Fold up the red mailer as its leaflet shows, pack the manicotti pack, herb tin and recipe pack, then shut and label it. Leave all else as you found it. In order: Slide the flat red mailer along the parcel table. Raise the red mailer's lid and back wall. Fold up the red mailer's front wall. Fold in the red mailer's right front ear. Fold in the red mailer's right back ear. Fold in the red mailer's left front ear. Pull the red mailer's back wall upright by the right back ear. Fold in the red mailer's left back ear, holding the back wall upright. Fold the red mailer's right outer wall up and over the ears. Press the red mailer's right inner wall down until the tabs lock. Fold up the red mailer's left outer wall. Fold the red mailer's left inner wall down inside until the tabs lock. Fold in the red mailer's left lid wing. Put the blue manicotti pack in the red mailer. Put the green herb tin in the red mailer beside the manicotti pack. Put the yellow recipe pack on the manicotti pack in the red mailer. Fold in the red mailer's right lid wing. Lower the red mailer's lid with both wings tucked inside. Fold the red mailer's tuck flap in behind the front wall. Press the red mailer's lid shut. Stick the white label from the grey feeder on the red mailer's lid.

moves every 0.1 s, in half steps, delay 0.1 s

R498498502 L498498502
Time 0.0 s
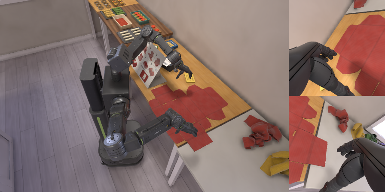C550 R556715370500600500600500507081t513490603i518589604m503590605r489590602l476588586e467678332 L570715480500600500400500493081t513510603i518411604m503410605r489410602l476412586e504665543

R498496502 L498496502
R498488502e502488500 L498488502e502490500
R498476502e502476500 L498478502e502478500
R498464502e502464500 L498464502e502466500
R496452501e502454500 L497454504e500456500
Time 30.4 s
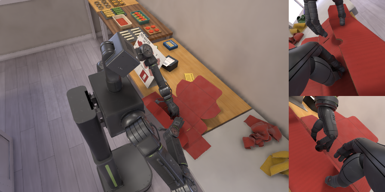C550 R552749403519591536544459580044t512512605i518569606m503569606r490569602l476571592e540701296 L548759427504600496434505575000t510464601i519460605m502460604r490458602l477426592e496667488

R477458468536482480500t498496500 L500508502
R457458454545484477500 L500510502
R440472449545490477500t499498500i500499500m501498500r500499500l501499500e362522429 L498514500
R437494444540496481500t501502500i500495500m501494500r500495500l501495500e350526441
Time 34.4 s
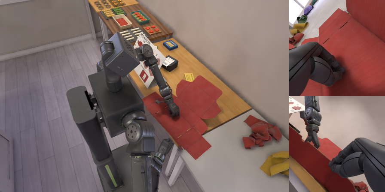C550 R535741370537567564532426559000t512539603i520538604m503541605r490543603l477544592e501688268 L549759426504600496434506575000t510465601i519461604m502460604r490458602l477426592e497667487

R528422537455452514500e497488495
R537444553455450510500t501500500m500499500e478568531
R545464565458448507500e526604558 Lm499496503
R556482573457448502500i501501500e604596577
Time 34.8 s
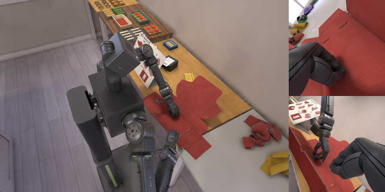C550 R540731378514584552515447583000t510536603i518539604m503542605r490543603l477544592e501693270 L549759426504600496434506575000t510465601i519461604m502460604r490458602l477426592e497667487

R565492579455450502500e654572593
R567494581455450500500t501501499i501502500e665558613
R567502581455450500500e653548631
R566518583458448499500
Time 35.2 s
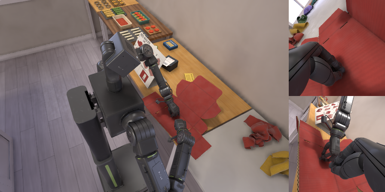C550 R550730391500595530488470595000t510536603i519539604m503541605r490543603l477544592e527705289 L549759426504600496434506575000t510465602i519462604m502461604r490458602l477426592e497667487

R563540582462450495500
R558566575469454492500e591506630
R548588561477462492500e561502604
R537606543485474493500
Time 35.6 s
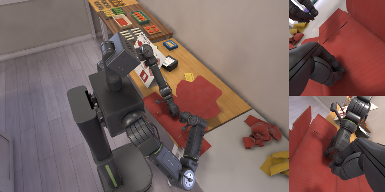C550 R561740404497599510461490591000t510535603i518539604m503541605r490543603l477544592e544708312 L549759426504600496434506575000t510465602i519461604m502460604r490458602l477426592e497667487

R524608527491486496500i501503501
R512592512
R503570505
R500550500
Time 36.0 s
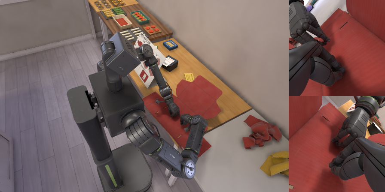C550 R564757407498600506455494589000t511535603i519540605m503541605r490543603l477544592e544711320 L549759426504600496434506575000t510465602i519461604m502460604r490458602l477426592e496667487

R494534497500500498500 L494514501500502500500
R485518491 L488514498500506500500
R476516486t502513494i499495497m500497498 L481514495500510502500t501500499
R469516482t505527485i498487493m501493496 L475514491500514502500
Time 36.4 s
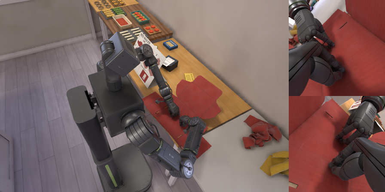C550 R563759407499600507454494589000t510536602i519539604m503540604r490543603l477544592e543712319 L548759426505600496436506577000t510465601i519461605m502460604r490458602l477426592e497666487

R465516480t507534477i497482489m501490495 L473514491502514502500
R465516478t507532479 L472514489502514502500
R463516477m501490495 L472514489500514502500
R463516477 L472514489500514502500
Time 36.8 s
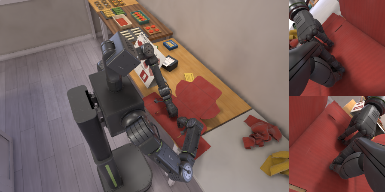C550 R558759404500600507455494589000t511541601i517536603m504541604r490543603l477544592e540712315 L545759425505600496442506582000t511466601i519461604m502460604r490458602l477426592e498664486

R467516480 L473514491500512502500m499497502
Rt508530479i498484491 Lt501499500
hold
Rt507528481i499486492m501491496 Lm500497502
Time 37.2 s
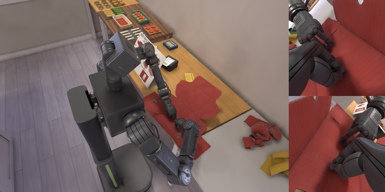C550 R555759402499600507454494589000t510542601i517536603m503541603r490543603l477544592e539712312 L543759424505600496447506584000t511466601i519462604m502460604r490458602l477426592e499663486

Rt505521487i500491495m501493498 L492514499
Rt503514492i501495498m500495499
Rt501506497i502500500m498498501
Rt500497500i503505502m499501502 Lm499498502
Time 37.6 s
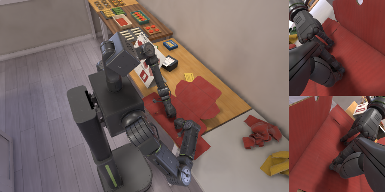C550 R554759402499600507454494589000t511541601i519535603m503541603r490543603l477544592e539712312 L542759423504600495447506584000t511466601i519462604m503460604r490458602l477426592e499662486

R498510498t499496500 L494512497500494502500
R498500498t500502499i500503501m500500502 L494508497500482502500m500498502
R490496490500502500500t503518491i499495497m500496499 L494504497499470504500
R472496475t505529481i498486492m501492496 L494498499500462502500
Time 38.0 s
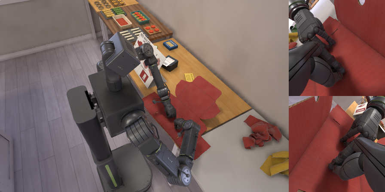C550 R554759402499600506454494589000t511540601i520536603m502540604r490543603l477544592e539712311 L542759423504600496440506580000t511466601i519462604m503460604r490458602l477426592e495667489

R454498459500502500500t506530479i497486492m501491495 L481496495500464502500
R446500452t506526482i497488493m502491495 L455498482
R447500456500504502500t505523484i499486491m500489494 L430500469m500500501
R455500470500508502500i499487492 L418500461
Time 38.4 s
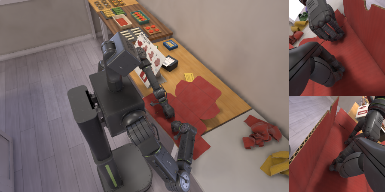C550 R546759394499600506456494589000t512547599i517534602m504541605r490543603l477544592e535710302 L537758421504600496428505569000t511466601i519460605m503458606r490458602l477426592e483679493

R461500481500510502500t504518489i500490494m500492496 L425500464t501499500m500501500
R465502490500512500500t503510496i501495496m500494497 L443500476500506500500
R467502490500514500500t501502501i502499498m500496498 L463502489500510500500t501498500m500500499
R467502492500514500500t500494505i503504500m499498500 L474502495500514500500i500501500
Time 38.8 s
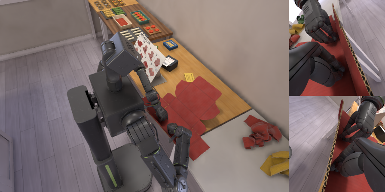C550 R540759392499600506462494592000t510547599i516534601m502541605r490542603l477544592e531710298 L526759416504600496430505571000t511466601i519460605m503459605r490458602l477426592e477684495

R465502490500514500500t501490506i504506501m501500501 L478500498500514500500m501501499
R463502491500514500500t499489505i502506501 L478500498500514500500i499501500
R469504490500512500500t499489504 L478500500500514500500
R481504495500508502500t498488503i501505501m500501500 L478500500500514500500
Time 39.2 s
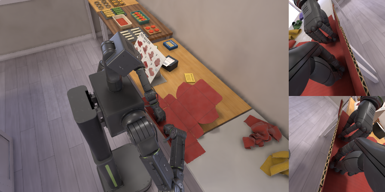C550 R535759390500600507470494595000t512546602i519538601m503541606r490542603l477544592e527710294 L522759416503600496436505577000t511465601i519460605m503459605r490458602l477426592e477682495

Ri502505502 L482500499500512500500
L488500498500508500500t501498500
Rt498492503i502502502m500499500 L508498501
Rt497493503 L539492511
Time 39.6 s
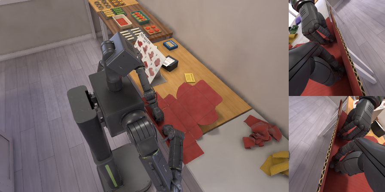C550 R534759390499600507472493596000t512546602i520539601m502542606r490542603l477544592e526710294 L521759416503600496440505580000t511465602i518460605m504459605r490458602l477426592e478681496

Ri502503501 L566490520e557448486
Rt497488503i502505502m500501501 L581492525e569440478
L586496528e572438470
Rt496488503m500501500 L586498530e572442462
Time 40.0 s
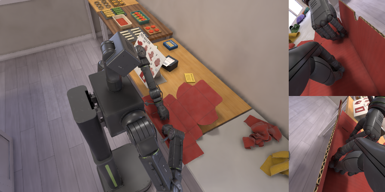C550 R533759390499600507472493596000t512544603i520539602m502541606r490542603l477544592e526710294 L533758420503600496440505580000t511465602i518460605m504459605r490458602l477426592e488672493

Rt496489502 L572500527e561446464
Ri502504501 L545508518e539476473
Rt496490502 L519514507e517502485
Rt496495502i502502501m501500500 L502520500
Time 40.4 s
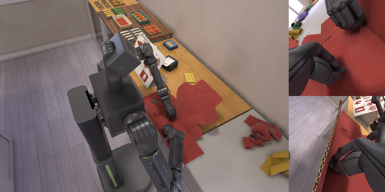C550 R534759390499600507472493596000t512543602i521540602m502541605r490542603l477544592e526710294 L543759423503600496440505580000t511465602i518460605m504459605r490458602l477426592e496666488

L498518500
hold
Rt496494502 Lt503486494i499507497m500503499l500499500
Rt496490502i502503501m499501500 Lt505472485i498514493m500507497l500501500
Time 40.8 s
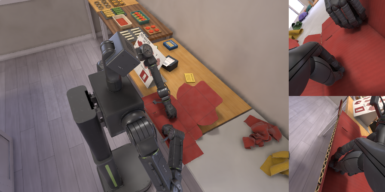C550 R534759390500600507472493596000t512544603i521540602m503542606r490542603l477544592e527710294 L543759423504600495440506580000t511465602i519461604m504460604r490458602l477426592e496666488

Lt507465477i497519489m501509495
Lt507467479
Rt496495502i501501501m500499500 Ll500501500
Rm500500501 Lm502508496l500502500
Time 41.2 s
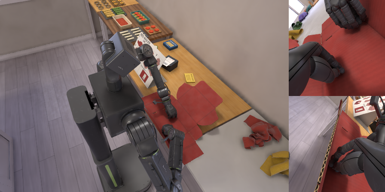C550 R534759390499600507472493596000t512543603i521540602m502541605r490542603l477544592e527710294 L543759423503600495440506580000t511458600i517462604m502461603r490458602l477427592e496667487

R500488498 Lt507472481
R507448497t496490502i501504501m500502500
R513408494i501504501m500501500 Ll500501500
R515380486 Lt505477484i499515492m501507496
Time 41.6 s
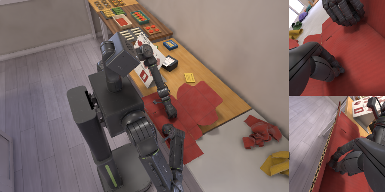C550 R535751389500600507472493596000t512542603i522542602m502541606r490542603l477544592e529708293 L543759423503600495440506580000t511457601i518462604m503460604r490458602l477429592e496666487

R512386466506506501500t496496501i500499500m501500500 L495516503t503485491i500510496m501505499
R512412431516518503500m500501500 Lt502491494i501506497m500503499
R513442405526528505500 Lt501499498i503501500m499501501l500499500
R510468398530532505500t496496501 Lt500503500i504497501m499499502
